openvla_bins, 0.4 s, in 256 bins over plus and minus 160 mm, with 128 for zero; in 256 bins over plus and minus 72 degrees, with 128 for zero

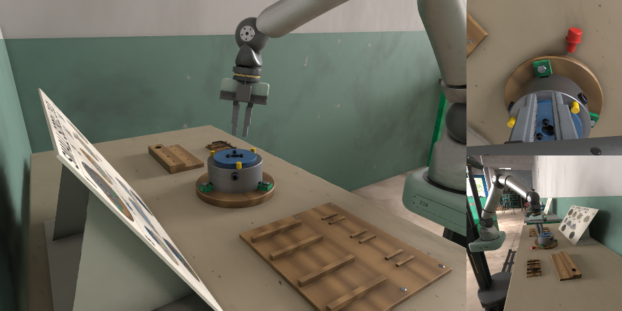R 16 -61 809, -12 95 27, 99 14 -7, 15. Camera 348, -2 -94 -35

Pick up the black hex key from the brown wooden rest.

128 119 171 136 51 114 36
